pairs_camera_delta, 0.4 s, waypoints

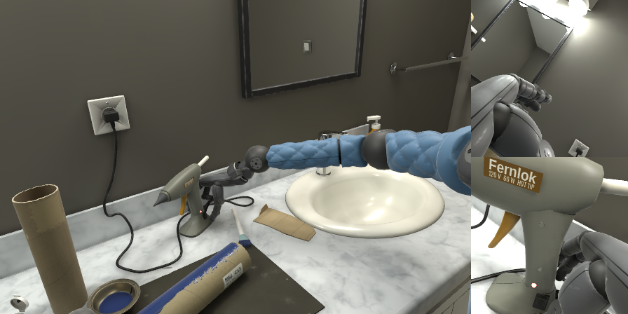R -93 152 914, -31 94 15, -82 -34 46, 55, tips 17 11 123, 27 82 124, 6 83 124, -13 41 66. L -135 65 163, 13 -35 93, 91 40 2, 96, tips 17 13 122, 29 -106 124, 6 -107 125, -18 -107 121. Camera 515, -5 -93 -37

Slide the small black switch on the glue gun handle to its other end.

R: position x=+18 y=-35 z=+3 rotation rx=+3.2 ry=-2.2 rz=+4.9 grip=-1 thumb thumb_x=+0 thumb_y=+0 thumb_z=+0 index index_x=+0 index_y=+0 index_z=+0 middle middle_x=+0 middle_y=+1 middle_z=+0 ring ring_x=+0 ring_y=+0 ring_z=+0 | L: position x=+0 y=+0 z=+0 rotation rx=+0.1 ry=+0.0 rz=+0.0
